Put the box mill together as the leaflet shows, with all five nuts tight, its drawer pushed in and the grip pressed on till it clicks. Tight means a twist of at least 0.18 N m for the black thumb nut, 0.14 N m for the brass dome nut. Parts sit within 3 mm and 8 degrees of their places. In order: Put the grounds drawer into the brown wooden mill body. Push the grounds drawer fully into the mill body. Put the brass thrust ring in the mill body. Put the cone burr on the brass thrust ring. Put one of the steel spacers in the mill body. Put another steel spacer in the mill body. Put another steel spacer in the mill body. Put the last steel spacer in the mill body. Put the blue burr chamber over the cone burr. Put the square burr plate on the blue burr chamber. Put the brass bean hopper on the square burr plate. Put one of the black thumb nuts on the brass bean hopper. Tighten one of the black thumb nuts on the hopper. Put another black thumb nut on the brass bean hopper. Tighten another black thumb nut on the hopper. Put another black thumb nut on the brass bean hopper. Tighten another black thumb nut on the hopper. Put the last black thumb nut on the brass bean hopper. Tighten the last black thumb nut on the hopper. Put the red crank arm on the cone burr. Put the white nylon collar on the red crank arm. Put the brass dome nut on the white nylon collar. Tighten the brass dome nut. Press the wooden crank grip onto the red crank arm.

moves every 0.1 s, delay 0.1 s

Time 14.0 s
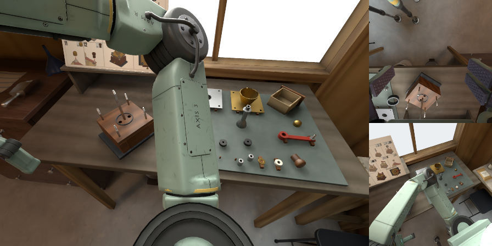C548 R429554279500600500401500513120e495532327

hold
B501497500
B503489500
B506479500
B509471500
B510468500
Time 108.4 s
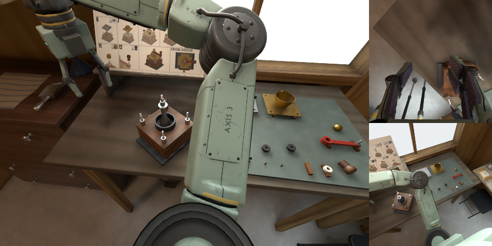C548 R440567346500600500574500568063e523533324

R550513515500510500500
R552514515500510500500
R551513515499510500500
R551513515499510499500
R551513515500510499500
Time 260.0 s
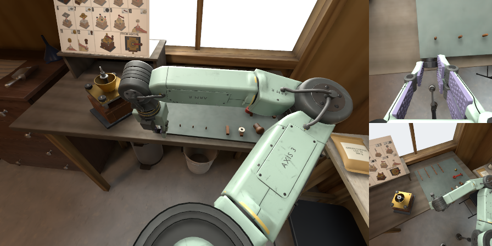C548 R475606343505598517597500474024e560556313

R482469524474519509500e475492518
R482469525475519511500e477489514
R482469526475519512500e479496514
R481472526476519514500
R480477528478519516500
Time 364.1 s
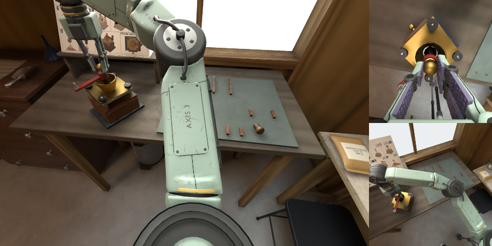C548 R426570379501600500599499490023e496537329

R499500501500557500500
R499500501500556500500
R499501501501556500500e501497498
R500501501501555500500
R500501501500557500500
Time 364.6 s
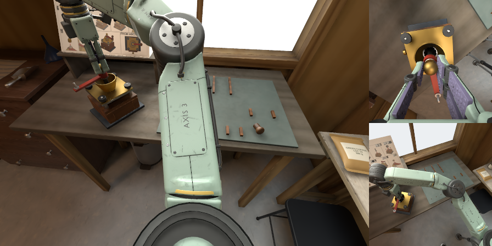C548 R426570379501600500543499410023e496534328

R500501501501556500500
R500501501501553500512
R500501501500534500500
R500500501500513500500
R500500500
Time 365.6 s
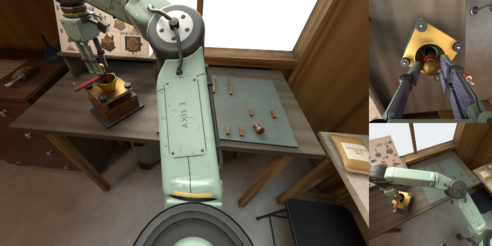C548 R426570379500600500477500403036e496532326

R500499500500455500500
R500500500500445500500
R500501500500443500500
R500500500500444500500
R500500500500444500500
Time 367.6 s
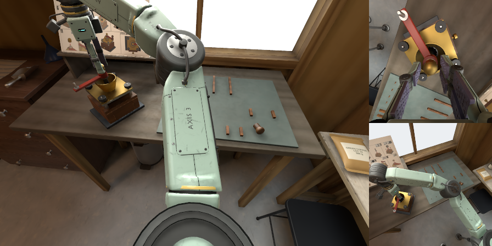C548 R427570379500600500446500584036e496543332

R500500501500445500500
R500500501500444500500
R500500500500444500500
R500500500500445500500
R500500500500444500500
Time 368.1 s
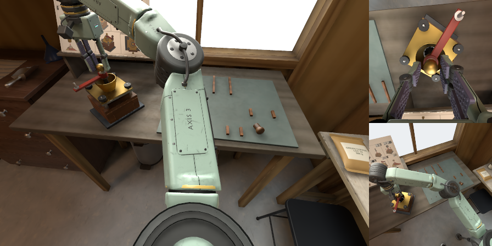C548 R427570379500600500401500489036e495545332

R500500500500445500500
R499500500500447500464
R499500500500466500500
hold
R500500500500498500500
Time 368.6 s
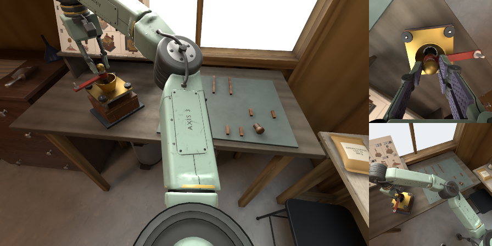C548 R426570379500600500425500434025e494546333

hold
hold
R500500500500504500500
R501500500500523500500
R501500500500543500500e504492497
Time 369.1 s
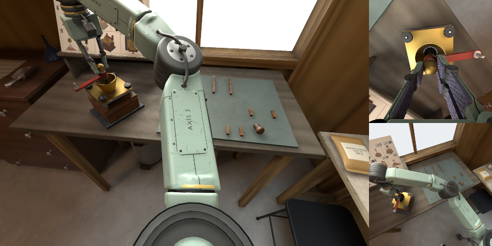C548 R426570379500600499417500444024e495546333

R500500500500554500500
R500500500500557499500
R500500500500556499500
R500500500500556499500
R500500500500556499500
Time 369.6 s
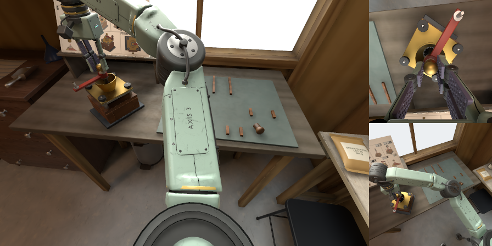C548 R426570379499600500408500539023e496542331

R500500500500557499500
R500500500500557499500
R500500500500555499500
R500500500500557499500
R500500500499557499500
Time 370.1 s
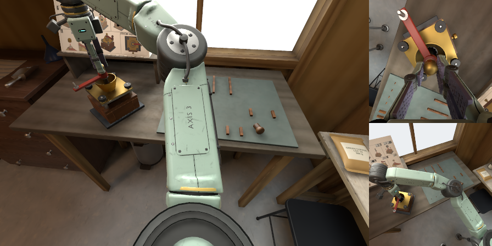C548 R427570379500600500486500599023e497539330

R500500500499556500500
R500500500500557500500
R499500500500556500500
R499500500500556500500
R499500500500556500500
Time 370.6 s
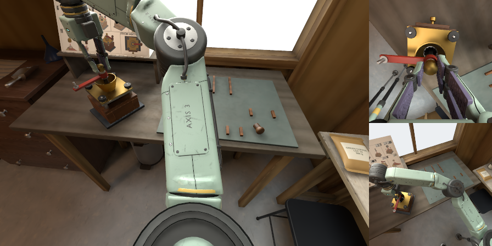C548 R426570379500600500577500564023e497536329

R499500500500557500500
R499500500500556500500
R499500501500556500500
R499500501500556500500
R499500501500556500500
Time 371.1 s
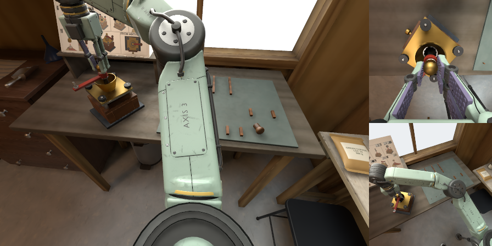C548 R426570379501600500595499469024e496533327

R499500500500557501500e501499500
R500500500500554500500
R500500500500535499500
hold
hold
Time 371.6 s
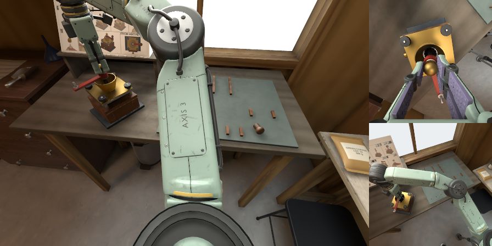C548 R427570379501600500552500414024e496532326

hold
R499500500500515501500e501505503
R499500500500530501500
R499500500500536501500e501502502
R500500500500536500500
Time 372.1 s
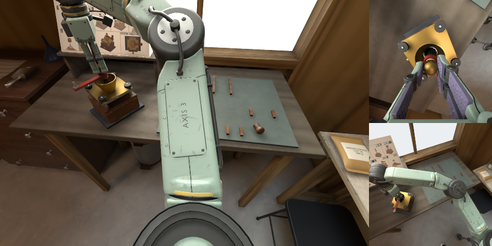C548 R426570379500600501521501402024e497533327

R499500500499537500500
R499500500499535500500
R499500500499522500500
R499500501500509500512
hold
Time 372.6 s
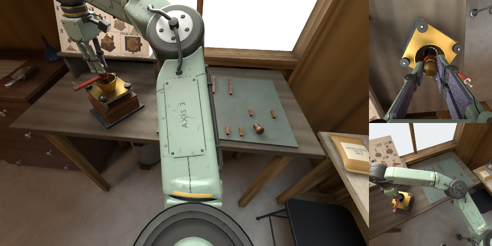C548 R427570379501600500476500403024e496532326

hold
hold
hold
hold
R501486499
R504473498500499500510
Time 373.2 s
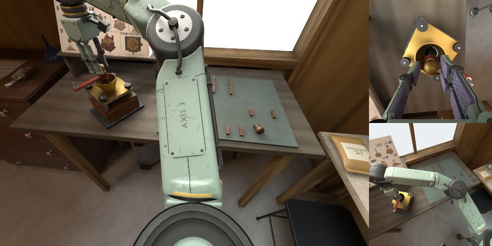C548 R426570379500600500475500403036e495531326

R514472495500494499500
R526483492499489497500
R540499489499485496500e538495497
R547511486499482496500e551501498
R551516486499480495500e554510500
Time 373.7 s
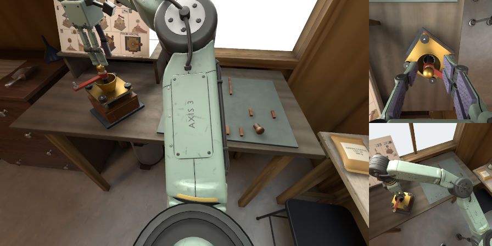C548 R439562375504600500492500400046e509527323

R553516485500478495500e555512497
R553517485500478495500
R552516485500479495500
R553517484500479495500
R553517484501479495500
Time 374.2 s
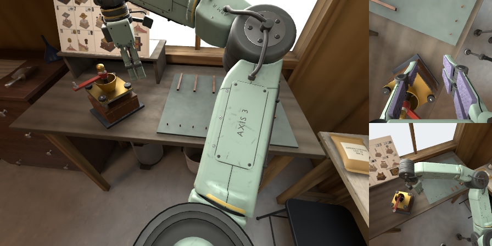C548 R469571366512599505534501406046e537531318

R553517485501479495500
R553517485501479495500e548516476
R552517485502479496500e547519473
R553517485503479496500e546515465
R553516485503479496500e544514459
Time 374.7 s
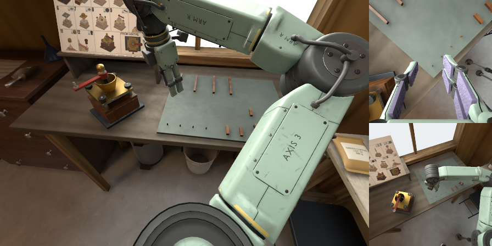C548 R494579359516598514564501423046e562539303

R552516485503479496500
R551516485503479497500
R552516485503479497500
R551516485503480497500e533529447
R551517485504480497500e529531442
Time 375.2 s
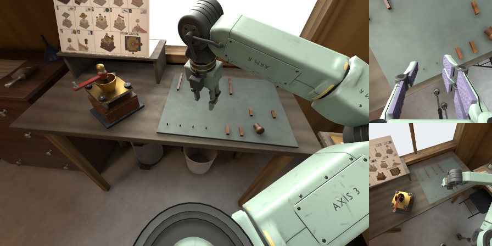C548 R523588351513595528590500456046e583552278

R552516485504479498500
R552516485504479498500
R552517484504479499500
R550516485504479499500
R551516485505479499500
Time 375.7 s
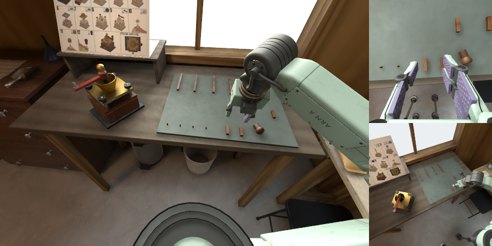C548 R548596343504592538599501489046e591575246

R549516486505480499500
R541519490504483500500
R530519495503487500500
R516513499501492500500
hold
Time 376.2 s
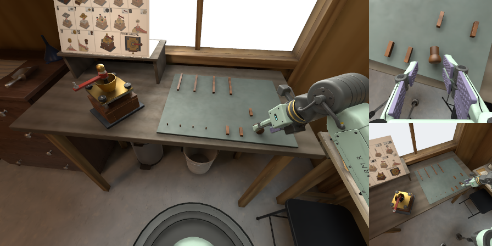C548 R569605338491589544598500519046e589591232

hold
R500500500
R500501500
R500504502
R499508505
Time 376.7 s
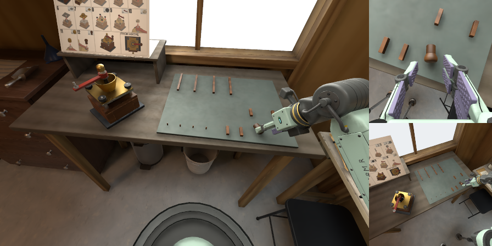C548 R569606338491590544598500520046e589591232

R498512507500501500500
R498514508
R498513507
R499511506
hold
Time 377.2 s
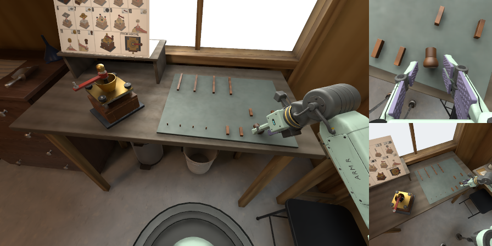C548 R569612342491590544598500519046e589594234

R500502501
hold
hold
R500500500500500500460
R500500500500500500460
R500501500500500500460
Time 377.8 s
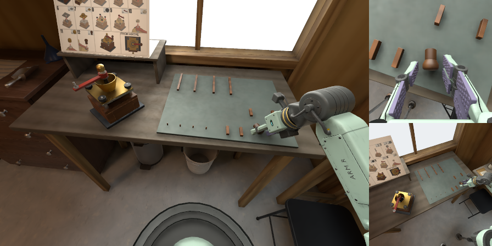C548 R569613342491590544598500519039e589594234

R499501500500500500461
hold
hold
hold
hold
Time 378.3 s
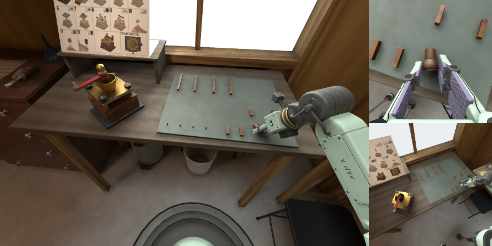C548 R568613342492590544598500519028e589594234

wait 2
R484489502496504500500
R467478504491509499500
R454475506488512498500
R449479506486513499500
R446481506486514501500
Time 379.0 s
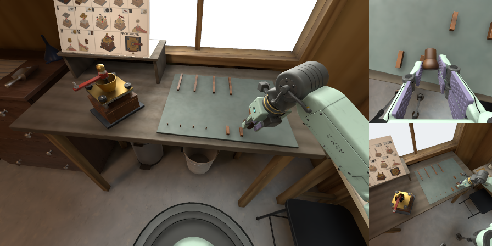C548 R551604344499595530600500503028e591577251

R446481506486515501500e490445554
R445481506486515502500e483445554
R446481506486514503500
R446482506486514504500
R446482506486515505500
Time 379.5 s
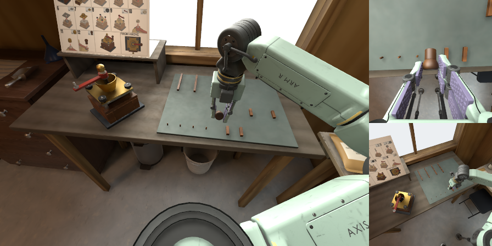C548 R523594347500600504597501477028e582553280

R446481506487515505500
R446481506487514506500
R445480506487514507500
R445481507488515508500e470494537
R446481507489515508500e472502534
